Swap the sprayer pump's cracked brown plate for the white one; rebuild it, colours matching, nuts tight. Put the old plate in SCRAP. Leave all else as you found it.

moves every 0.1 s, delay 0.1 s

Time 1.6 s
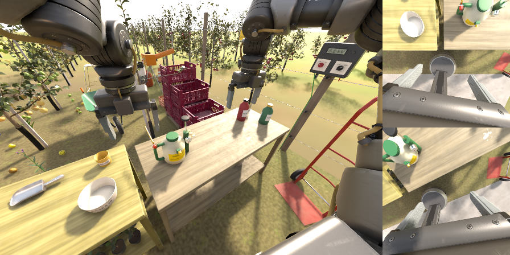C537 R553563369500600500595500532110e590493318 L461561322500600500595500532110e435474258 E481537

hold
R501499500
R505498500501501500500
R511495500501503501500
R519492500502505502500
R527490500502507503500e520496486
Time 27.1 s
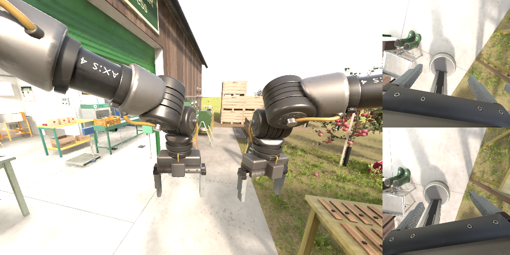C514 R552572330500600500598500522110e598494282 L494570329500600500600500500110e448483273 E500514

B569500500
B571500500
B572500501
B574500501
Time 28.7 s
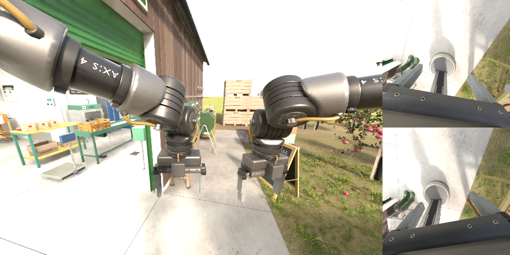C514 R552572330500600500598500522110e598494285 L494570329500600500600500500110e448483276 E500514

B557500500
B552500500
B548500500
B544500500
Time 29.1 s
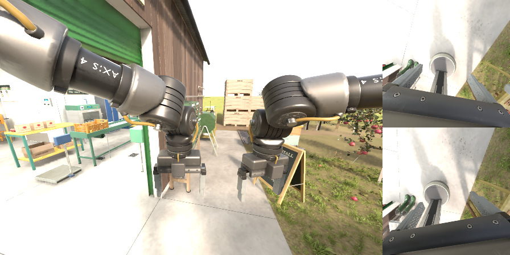C514 R552572329500600500598500522110e598494285 L494570329500600500600500500110e448483276 E500514

B539500500
B534500500
B529500500
B525500500
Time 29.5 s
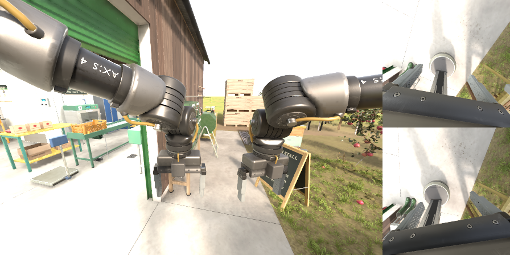C514 R552572330500600500598500522110e598494285 L494570329500600500600500500110e448483276 E500514

B519500500
B513500500
B508500500
B504500499
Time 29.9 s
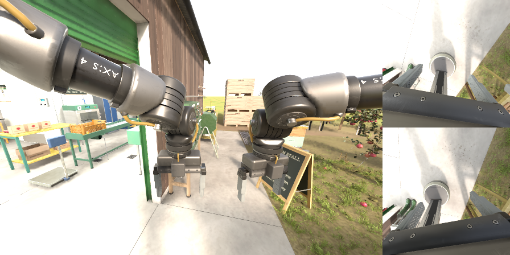C514 R552572330500600500598500522110e598494285 L494570329500600500600500500110e448483276 E500514

B503500498
B505500495
B508500493
B512500490
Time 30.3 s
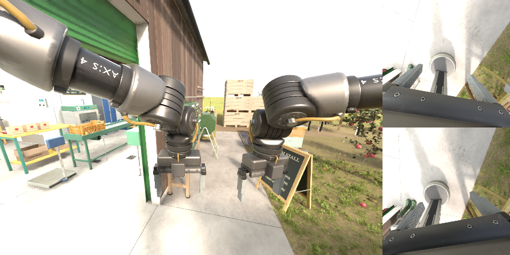C514 R552572330500600500598500522110e598494286 L494570329500600500600500500110e448483277 E500514

B516500489
B520500486
B523500484
B526500481
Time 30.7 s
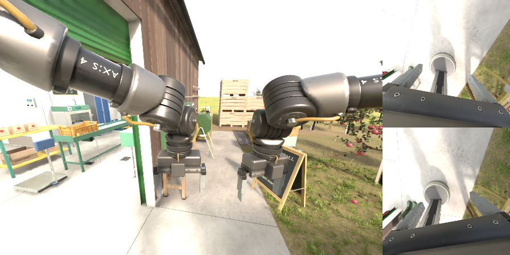C514 R552572330500600500598500522110e598494286 L494570329500600500600500500110e448483277 E500514

B529499480
L501500501 B532499477
B536499475
B539499474
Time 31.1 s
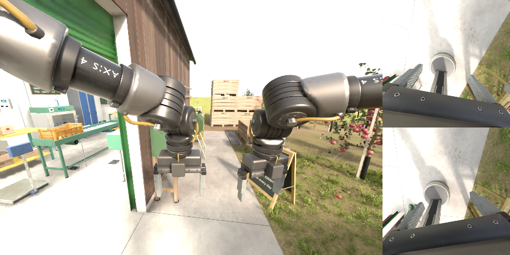C514 R552572330500600500598500522110e598494286 L494570329500600500600500500110e448483277 E500514

B543499471
B544499469
B547499466
R501500499 B551498463
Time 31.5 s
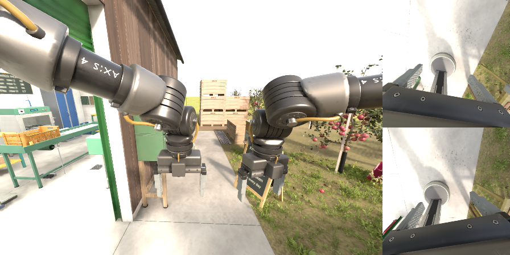C514 R552572330500600500598500522110e597494284 L494570329500600500600500500110e448483273 E500514

B553498462
B556498461
R501500501 B558498460
B560498458
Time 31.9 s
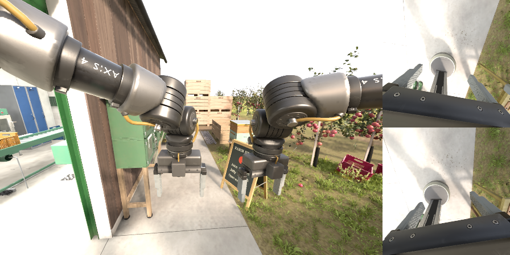C514 R552572330500600500598500522110e598494285 L494570329500600500600500500110e449483277 E500514

B562497456
B564497455
B567497453
B568497453
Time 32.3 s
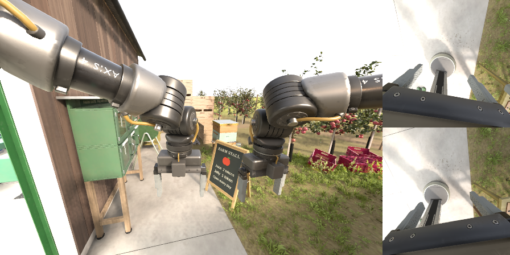C514 R552572330500600500598500522110e598494286 L494570329500600500600500500110e449483277 E500514

B571496450
B572496450
B572497452
L502500499 B573496451
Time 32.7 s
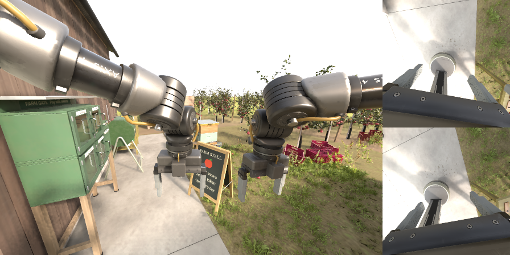C514 R552572329500600500598500522110e598494285 L494570329500600500600500500110e449483276 E500514

B573496448
B575496447
B576496449
B576496447
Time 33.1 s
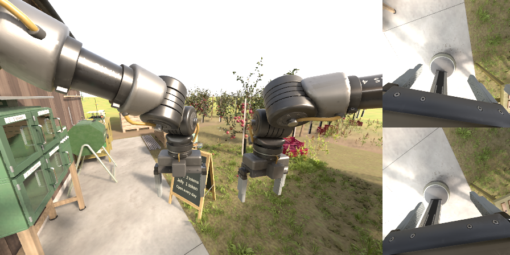C514 R552572330500600500598500522110e598494285 L494570329500600500600500500110e449483277 E500514

B577496446
B578496446
B578496446
B578495446
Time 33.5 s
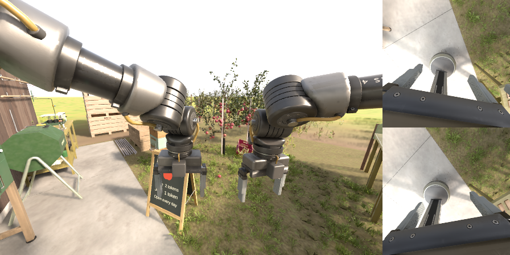C514 R552572330500600500598500522110e599494285 L494570329500600500600500500110e449483277 E500514

B577495446
B577496447
B575496450
B575496449
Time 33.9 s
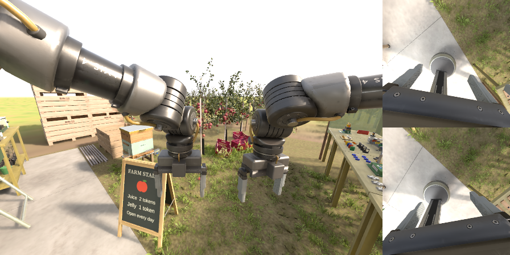C514 R552572329500600500598500522110e598494285 L494570329500600500600500500110e449483277 E500514

B573496450
B574496450
B571496452
B570496453
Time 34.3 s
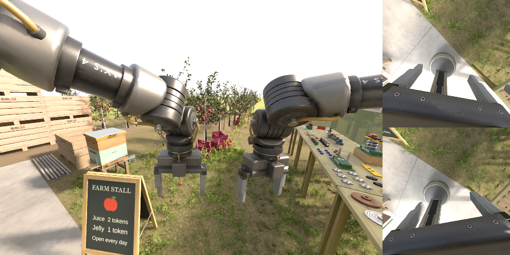C514 R552572329500600500598500522110e598494285 L494570329500600500600500500110e449483276 E500514

B570496454
B568497456
B566497458
B564497458
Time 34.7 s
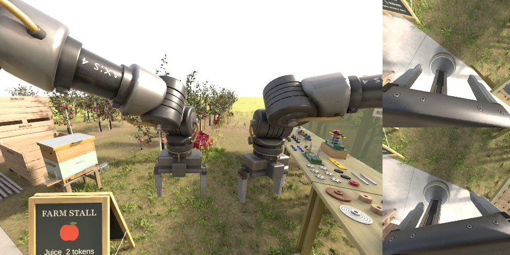C514 R552572330500600500598500522110e598494285 L494570329500600500600500500110e449483277 E500514

B560498461
B559498463
B557498463
B554498464
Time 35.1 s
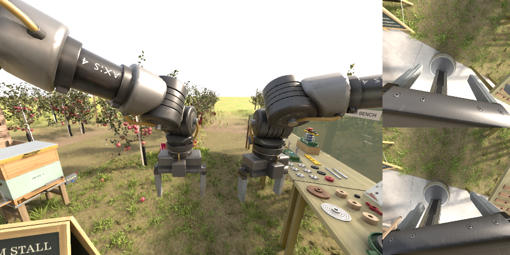C514 R552572330500600500598500522110e598494285 L494570329500600500600500500110e449483277 E500514

B552499467
B549499469
B547499469
B543499470
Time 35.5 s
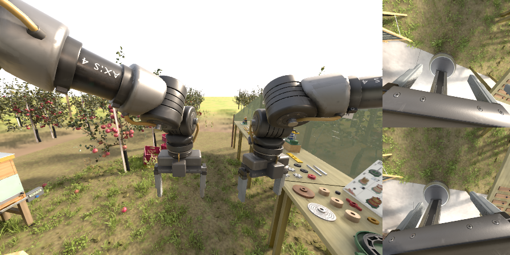C514 R552572329500600500598500522110e598494285 L494570329500600500600500500110e449483276 E500514

L500499499 B540499473
B537499475
B535499477
B532500479
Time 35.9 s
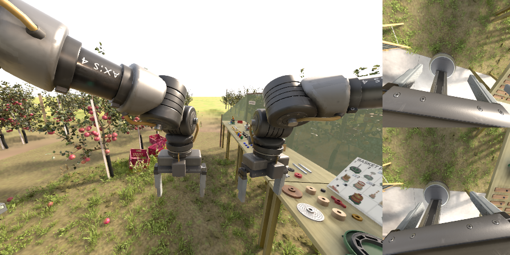C514 R552572329500600500598500522110e598494285 L494570329500600500600500500110e448483277 E500514

B528500482
R499500500 L499500499 B524500483
B522500484
B519500487
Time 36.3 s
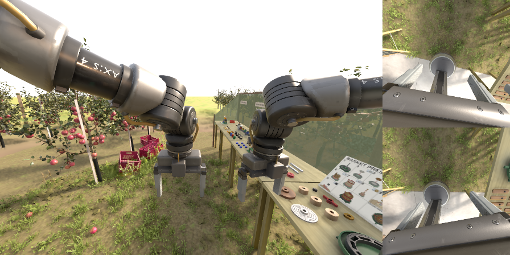C514 R552572330500600500598500522110e598494285 L494570329500600500600500500110e448483276 E500514

B515500489
B511500491
B507500493
B504500495
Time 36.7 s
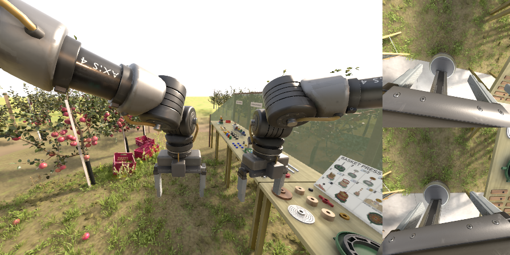C514 R552572330500600500598500522110e598494285 L494570329500600500600500500110e448483276 E500514

B505500497
B515500498
B529500500
B538500501
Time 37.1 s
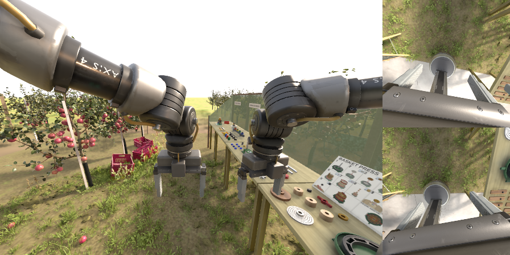C513 R552572330500600501598500522110e598494288 L494569329500600501600500500110e448483279 E500514

B536500502
L499502505 B523500502
hold
hold
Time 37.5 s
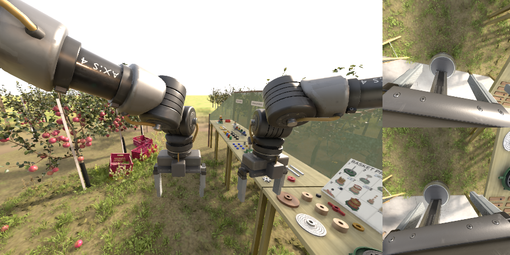C515 R552574328500600498598501521110e598494279 L494571327500600498600500500110e448483271 E500514

R499494483
hold
hold
hold
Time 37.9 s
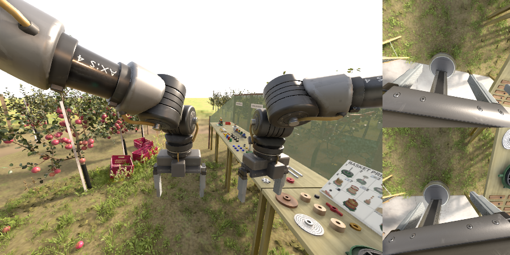C513 R552571330500600501598500522110e598494289 L494569329500600501600500500110e448483280 E500514

hold
hold
hold
hold
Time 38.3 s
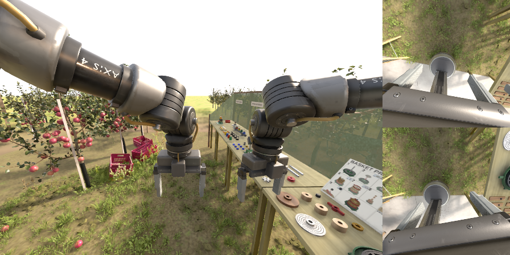C514 R552572330500600500598500522110e598494285 L494570329500600500600500500110e448483276 E500514

B500500500
B503500500
B509500500
B515500501
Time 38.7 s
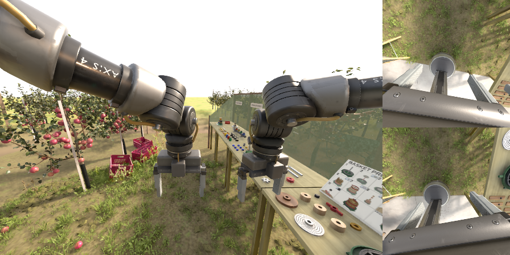C514 R552572330500600500598500522110e598494286 L494570329500600500600500500110e448483277 E500514

B520500501
B526500502
B531500502
B536500502
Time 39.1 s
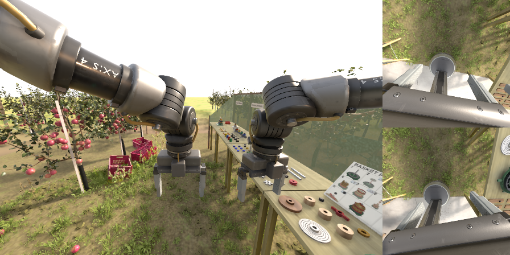C514 R552572330500600500598500522110e598494286 L494570329500600500600500500110e448483277 E500514

B542500502
R500501502 L500501502 B547500502
B551500502
B556500502
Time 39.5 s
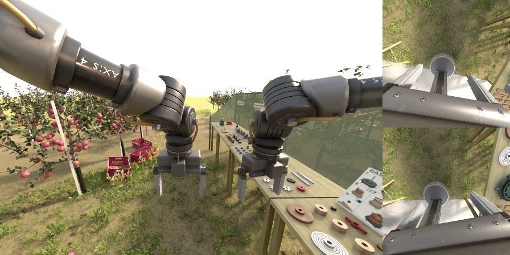C514 R552572330500600500598500522110e598494286 L494570329500600500600500500110e448483277 E500514

B559500501
B563500501
B565500501
B568500502
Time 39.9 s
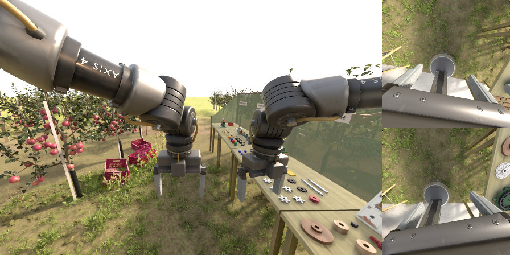C514 R552572330500600500598500522110e598494286 L494570329500600500600500500110e448483277 E500514

B571500502
B573500502
B574500502
B575500502
